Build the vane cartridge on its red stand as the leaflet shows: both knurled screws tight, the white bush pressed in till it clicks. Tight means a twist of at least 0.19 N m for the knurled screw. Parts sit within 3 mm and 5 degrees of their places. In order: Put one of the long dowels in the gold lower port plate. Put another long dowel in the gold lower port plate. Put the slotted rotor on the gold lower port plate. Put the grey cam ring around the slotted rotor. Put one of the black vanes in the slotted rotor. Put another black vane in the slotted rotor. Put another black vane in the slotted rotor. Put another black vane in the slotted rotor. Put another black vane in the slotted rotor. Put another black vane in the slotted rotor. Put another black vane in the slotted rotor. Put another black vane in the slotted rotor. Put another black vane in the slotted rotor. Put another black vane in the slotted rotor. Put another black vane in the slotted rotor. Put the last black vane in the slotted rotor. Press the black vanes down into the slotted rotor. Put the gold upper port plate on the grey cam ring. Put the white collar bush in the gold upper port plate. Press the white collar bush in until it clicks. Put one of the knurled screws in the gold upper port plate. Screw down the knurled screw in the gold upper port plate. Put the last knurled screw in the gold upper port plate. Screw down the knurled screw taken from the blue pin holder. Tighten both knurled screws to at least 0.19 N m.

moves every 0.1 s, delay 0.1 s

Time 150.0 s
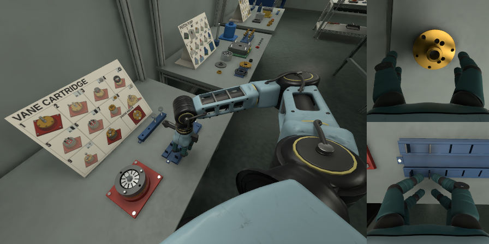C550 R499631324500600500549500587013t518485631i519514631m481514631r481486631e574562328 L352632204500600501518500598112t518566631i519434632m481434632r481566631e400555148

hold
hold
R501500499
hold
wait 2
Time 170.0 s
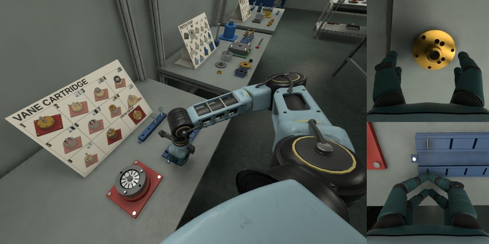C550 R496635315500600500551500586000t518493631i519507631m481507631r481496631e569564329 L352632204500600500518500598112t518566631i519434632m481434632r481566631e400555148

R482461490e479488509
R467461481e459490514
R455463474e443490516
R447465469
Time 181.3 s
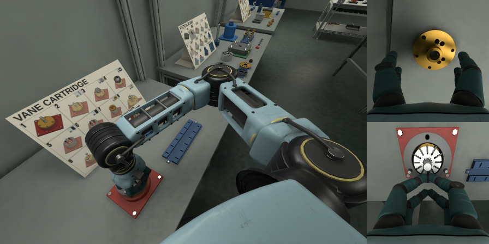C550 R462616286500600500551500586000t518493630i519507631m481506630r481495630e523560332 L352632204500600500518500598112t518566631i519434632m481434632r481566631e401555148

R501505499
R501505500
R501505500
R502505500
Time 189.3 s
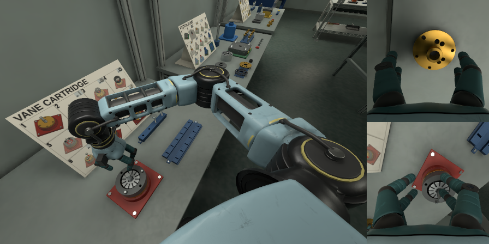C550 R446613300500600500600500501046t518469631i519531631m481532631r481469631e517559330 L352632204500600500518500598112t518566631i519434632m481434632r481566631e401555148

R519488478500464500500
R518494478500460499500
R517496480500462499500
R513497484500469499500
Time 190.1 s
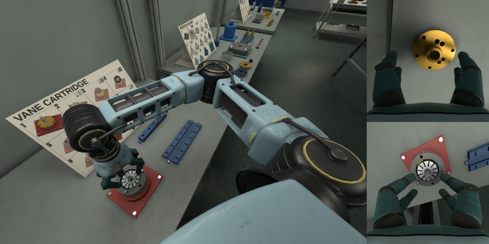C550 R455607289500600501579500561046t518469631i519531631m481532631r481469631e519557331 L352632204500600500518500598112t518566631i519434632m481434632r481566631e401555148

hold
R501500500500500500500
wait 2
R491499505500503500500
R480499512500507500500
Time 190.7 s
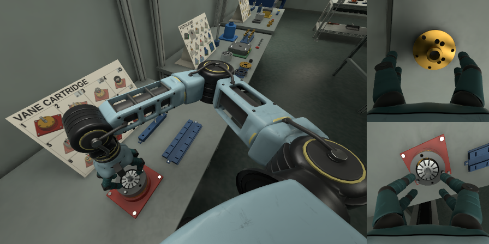C550 R455607289500600500577500563046t518469631i519531631m481532631r481469631e519557331 L352632204500600500518500598112t518566631i519434632m481434632r481566631e401555148

R466501519500511500500
R460505523500513501500
R467518519501511501500
R480530512501508501500
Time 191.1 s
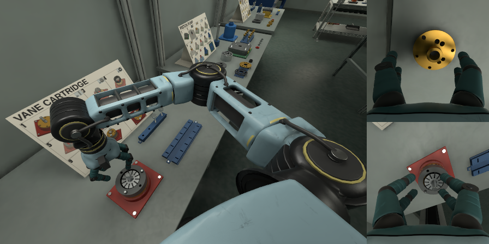C550 R444608295501600500585500553046t518469631i519531631m481532631r481469631e514557329 L352632204500600500518500598112t518566631i519434632m481434632r481566631e401555148

R493533505
R499527502
R501517500
hold
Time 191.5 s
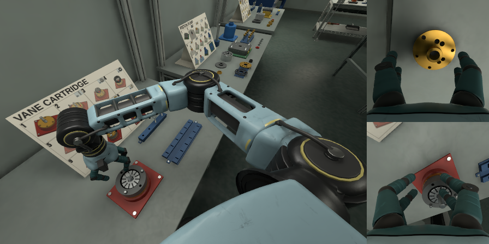C550 R440618297501600500587499549046t518469631i519531631m481532631r481469631e511561327 L352632204500600500518500598112t518566631i519434632m481434632r481566631e401555148

hold
hold
hold
R501501500
R501503500
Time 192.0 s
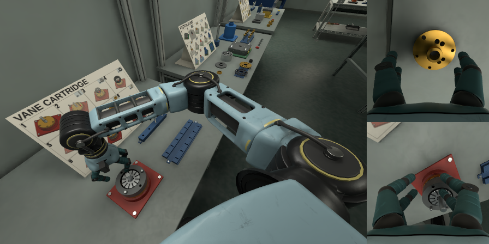C550 R440620297500600501587500549046t518469631i519531631m481532631r481469631e511562327 L352632204500600500518500598112t518566631i519434632m481434632r481566631e401555148

R501505500
R502505500
Rm500499500
hold
R502503498
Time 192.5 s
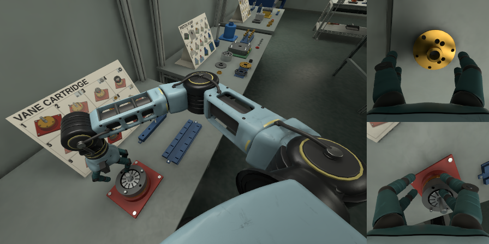C550 R440621298500600501587499549046t518469631i519531631m481531631r481469631e511562327 L352632204500600501518500598112t518566631i519434632m481434632r481566631e401555148

R503502497
R503502495
R504502495
hold
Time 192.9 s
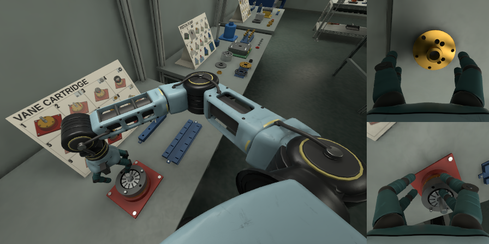C550 R441621297501600501587499549046t518469631i519531631m481531631r481469631e511562327 L352632204500600500518500598112t518566631i519434632m481434632r481566631e401555148

hold
R502499498
R502496499
R501491499
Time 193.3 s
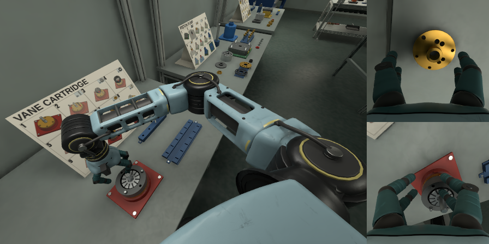C550 R441621296500600501587499549046t518469631i519531631m481531631r481469631e511562327 L352632204500600500518500598112t518566631i519434632m481434632r481566631e401555148

R501488500
R501490500
hold
hold
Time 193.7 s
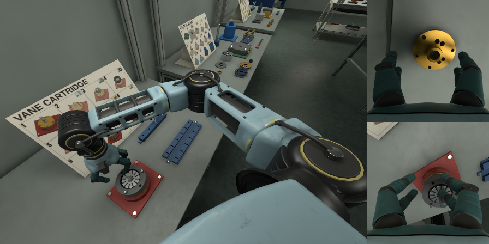C550 R441618296500600501587500549046t518469631i519531631m481531631r481469631e511561327 L352632204500600500518500598112t518566631i519434632m481434632r481566631e401555148

hold
R502492500
R503484499
R511476495500498500500
R520474490500496500500
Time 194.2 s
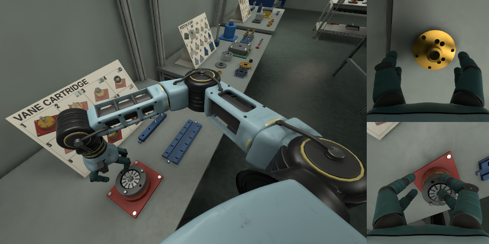C550 R441616296500600501587500549046t518469631i519531631m481531631r481469631e511560327 L352632204500600500518500598112t518566631i519434632m481434632r481566631e401555148

R529479486500492500500
R534486484500488500500
R531492485500488500500
R525496488499490499500
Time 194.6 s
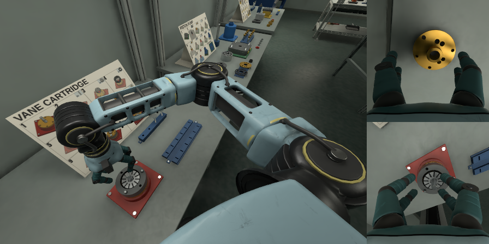C550 R449608292499600501583500556046t518469631i519531631m481531631r481469631e516557330 L352632204500600500518500598112t518566631i519434632m481434632r481566631e401555148

R516498492499494499500
hold
hold
hold
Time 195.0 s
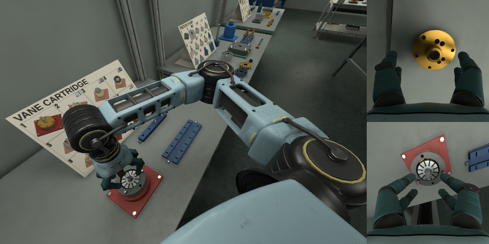C550 R455607289499600500578500563046t518469631i519531631m481531631r481469631e519557331 L352632204500600500518500598112t518566631i519434632m481434632r481566631e401555148

hold
R490499500500493500500
R478499501500485500500
R463501502500476500500
R456506502500472500500
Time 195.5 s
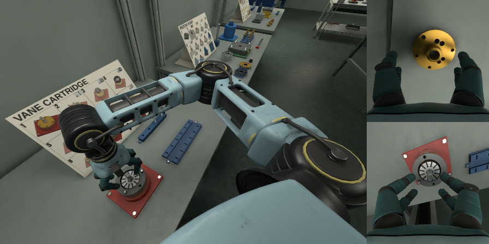C550 R452607289500600500573500568046t518469631i519531631m481531631r481469631e516557330 L352632204500600500518500598112t518566631i519434632m481434632r481566631e401555148

R464518501500477501500
R479530501501485501500
R492532500
R499527500
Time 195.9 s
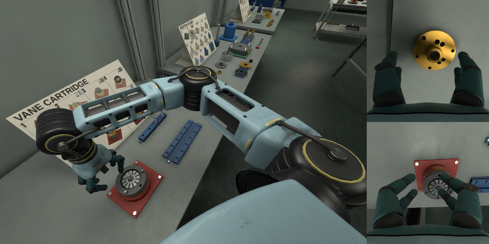C550 R440612290501600500553500585046t518469631i519531631m481531631r481469631e508558325 L353633204500600500518500598112t518566631i519434632m481434632r481566631e401555148

R501516500500499501500
hold
R501502500
R501500500500500501500
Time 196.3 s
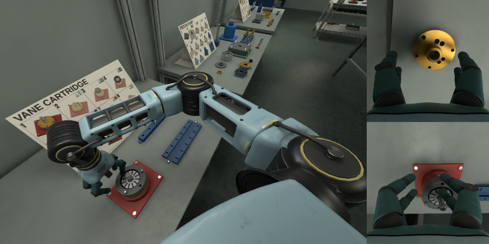C550 R439619290501600500550499586046t518469631i519531631m481531631r481469631e507561324 L352632204500600500518500598112t518566631i519434632m481434632r481566631e401555148

hold
hold
R501501499
R501503499
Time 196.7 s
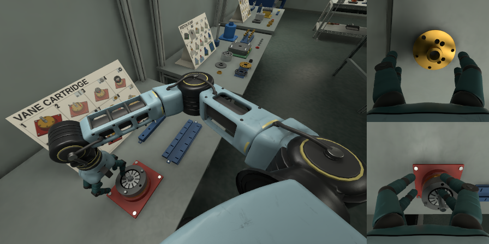C550 R439620290500600500550500586046t518469631i519531631m481531631r481469631e507561325 L352632204500600500518500598112t518566631i519434632m481434632r481566631e401555148

R501505499
R502505500
hold
hold
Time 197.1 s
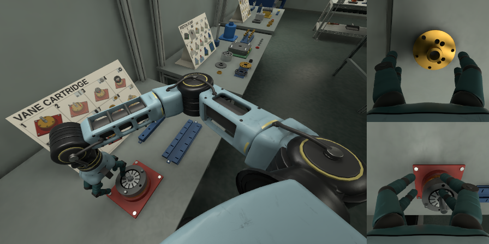C550 R439621290500600500550500586046t518469631i519531631m481531631r481469631e507562324 L352632204500600500518500598112t518566631i519434632m481434632r481566631e401555148

R503502499m500501500
R504502498
R506502497
R506501497
R505501498
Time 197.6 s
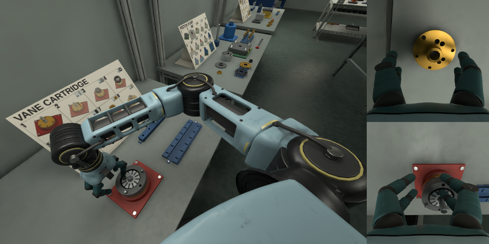C550 R439621289500600501550499586046t518469631i519531631m481531631r481469631e507562325 L352632204500600500518500598112t518566631i519434632m481434632r481566631e401555148

Rm500501501
R502499500
R502497500
R501492500
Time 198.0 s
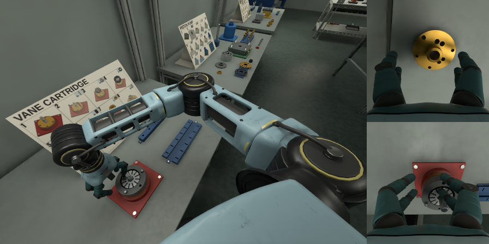C550 R440621289500600501550499587046t518469631i519531631m481531631r481469631e508562325 L352632204500600500518500598112t518566631i519434632m481434632r481566631e401555148

R501488500
R501489500
hold
hold
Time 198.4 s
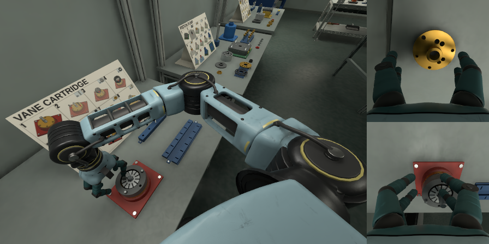C550 R440618289500600500550500586046t518469631i519531631m481532632r481469631e508561325 L352632204500600500518500598112t518566631i519434632m481434632r481566631e401555148

hold
hold
R502493500
R504485500
R512477500
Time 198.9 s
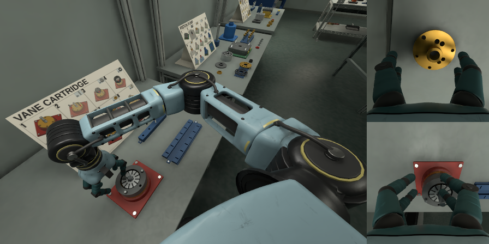C550 R440617289500600500550500586046t518469631i519531631m481532632r481469631e508560325 L352632204500600500518500598112t518566631i519434632m481434632r481566631e401555148

R522475500
R532479501
R537486501
R535492501
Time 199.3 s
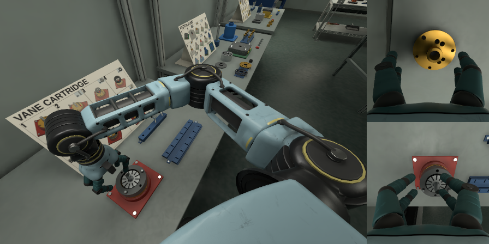C550 R446610289499600501550500586046t518469631i519531631m481532632r481469631e512557328 L353632204500600501518500598112t518566631i519434632m481434632r481566631e401555148

R528495500
R517497500
hold
hold
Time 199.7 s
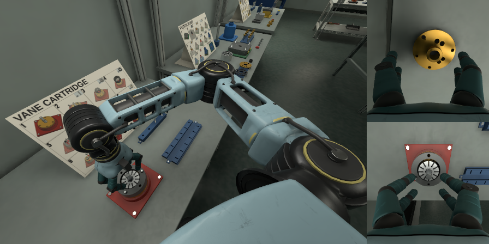C550 R455607289499600500550500586046t518469631i519531631m481532632r481469631e519556331 L352632204500600500518500598112t518566631i519434632m481434632r481566631e401555148

R502500500
hold
hold
R492499505500509500500
R481499510500519500500
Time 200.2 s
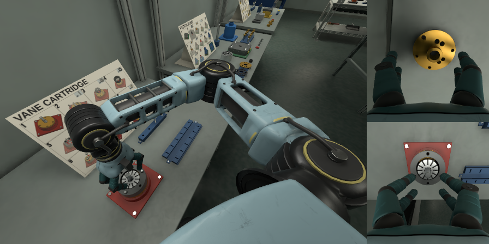C550 R456607289500600500551500586046t518469631i519531631m481532632r481469631e520556331 L352632204500600500518500598112t518566631i519434632m481434632r481566631e401555148

R467500517500532500500
R461503520500538500500
R466516518500534501500
R477529513501525501500
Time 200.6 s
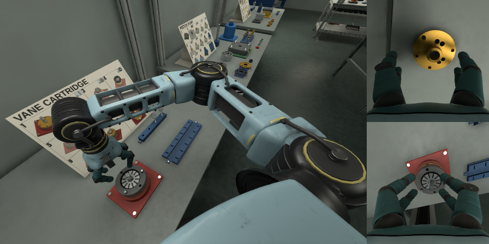C550 R445608295501600500577499564046t518469631i519531631m481532632r481469631e514556329 L352632204500600500518500598112t518566631i519434632m481434632r481566631e401555148

R489534506501514501500
R496530503
R500519500
hold
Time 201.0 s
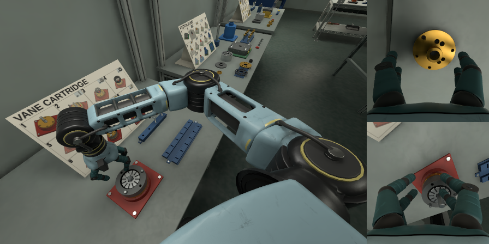C550 R440618297501600500587499549046t518469631i519531631m481532632r481469631e511560327 L352632204500600500518500598112t518566631i519434632m481434632r481566631e401555148

hold
hold
hold
R501502500
R501504500
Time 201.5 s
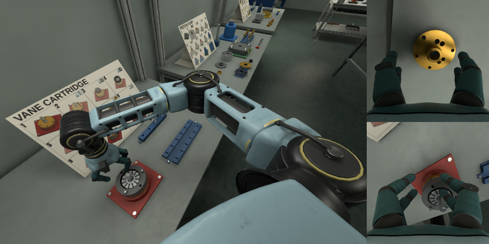C550 R440620297500600500587500550046t518469631i519531631m481532632r481469631e511562327 L352632204500600500518500598112t518566631i519434632m481434632r481566631e401555148

R501505500
R501504500
Rm500499500
R502503500m500499500
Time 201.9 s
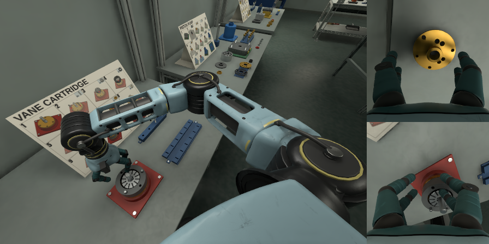C550 R440621297501600501587499550046t518469631i519531631m481532631r481469631e511562327 L352632204500600501518500598112t518566631i519434632m481434632r481566631e401555148

R502503498
R503503497m500499500
R504502495
R504501495
hold
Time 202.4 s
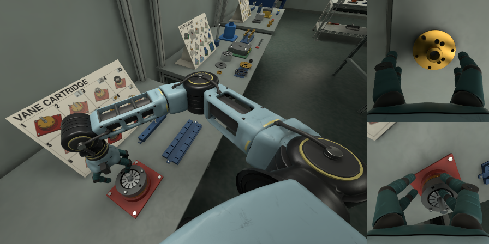C550 R441621297501600501587499550046t518469631i519531631m481531631r481469631e511562327 L352632204500600500518500598112t518566631i519434632m481434632r481566631e401555148

hold
R502499499
R501496499
R501491500
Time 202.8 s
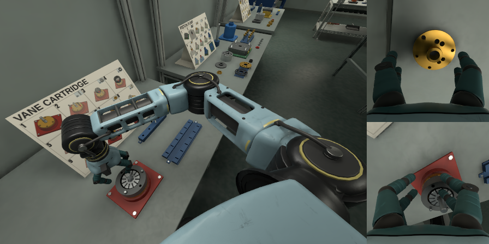C550 R441621296501600501587499550046t518469631i519531631m481531631r481469631e511562327 L352632204500600500518500598112t518566631i519434632m481434632r481566631e401555148

R501487500
hold
R502494500
hold
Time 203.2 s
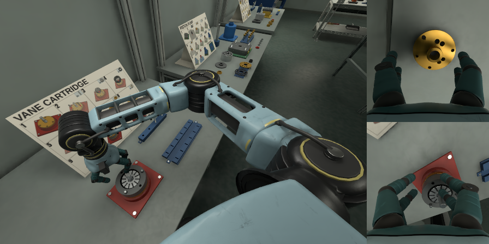C550 R441618296500600500587500550046t518469631i519531631m481531631r481469631e511561327 L352632204500600500518500598112t518566631i519434632m481434632r481566631e401555148

hold
hold
R501492500
R503485499
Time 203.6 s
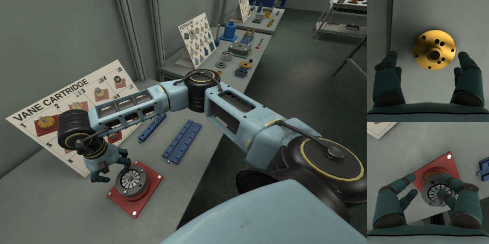C550 R441617296500600500587500550046t518469631i519531631m481531631r481469631e511561327 L352632204500600500518500598112t518566631i519434632m481434632r481566631e401555148

R511477495500499500500
R520475490500496500500
R529479486500492500500
R534486484500488500500
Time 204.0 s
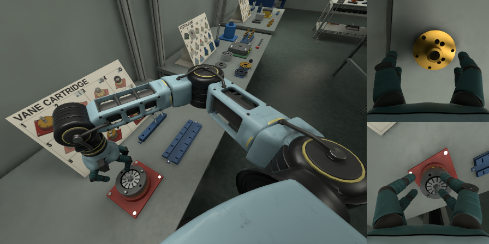C550 R445610294500600501586500552046t518469631i519531631m481531631r481469631e513558328 L352632204500600500518500598112t518566631i519434632m481434632r481566631e401555148

R531492485499488500500
R525495488499490499500
R516497492500494499500
R508499496500497499500
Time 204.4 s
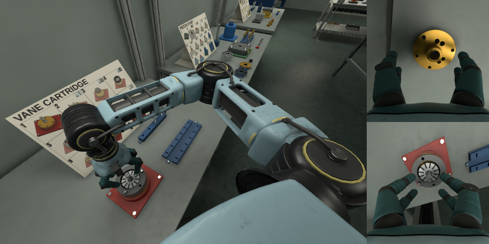C550 R454607289499600500578500562046t518469631i519531631m481531631r481469631e518557331 L352632204500600500518500598112t518566631i519434632m481434632r481566631e401555148

hold
hold
hold
R498500500500491500500
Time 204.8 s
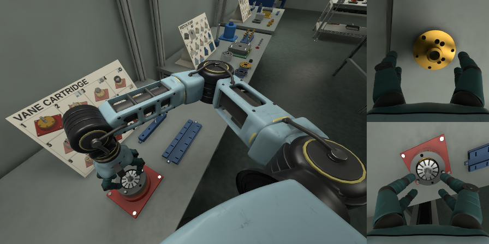C550 R455607289500600500577500563046t518469631i519531631m481531631r481469631e519557331 L352632204500600500518500598112t518566631i519434632m481434632r481566631e401555148

R494499501500481500500
R488499502500468500500
R484499503500460500500
R482499503500455500500
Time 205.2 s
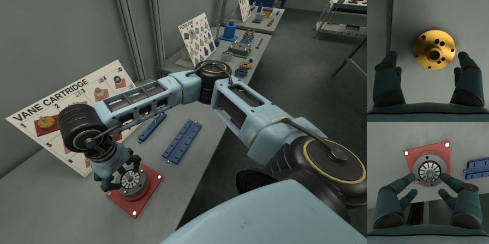C550 R452607289500600500560500580046t518469631i519531631m481531631r481469631e517556330 L352632204500600500518500598112t518566631i519434632m481434632r481566631e401555148

R481499503500452501500
R481499504499451501500
R481500504499450501500
R482502504500450501500
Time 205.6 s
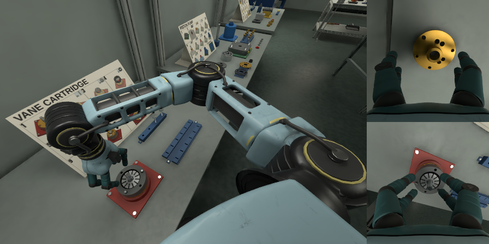C550 R445607291500600500509500600046t518469631i519531631m481531631r481469631e513556328 L352632204500600500518500598112t518566631i519434632m481434632r481566631e401555148

R483507503500452501500
R488518502500462501500
R492528501500474501500
R497531501500486501500
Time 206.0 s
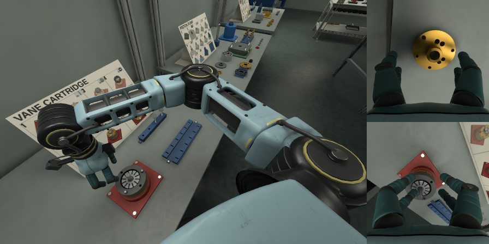C550 R440610292500600500462501592046t518469631i519531631m481531631r481469631e509557326 L352632204500600500518500598112t518566631i519434632m481434632r481566631e401555148

R500527500
R501517500
hold
R501502500
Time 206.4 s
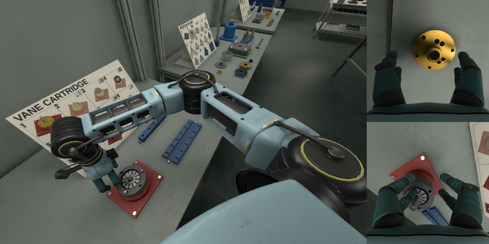C550 R439619292500600500451500587046t518469631i519531631m481531631r481469631e508561325 L352632204500600500518500598112t518566631i519434632m481434632r481566631e401555148

hold
hold
R502501500
R502503500
R502505500
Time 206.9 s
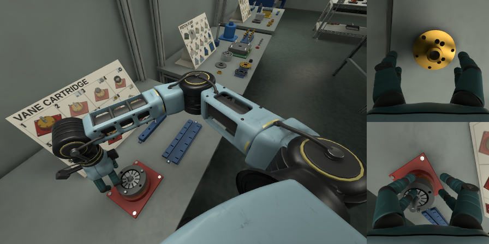C550 R439620292500600500451500587046t518469631i519531631m481531631r481469631e508561325 L352632204500600500518500598112t518566631i519434632m481434632r481566631e401555148

R501505500
hold
hold
R503503501
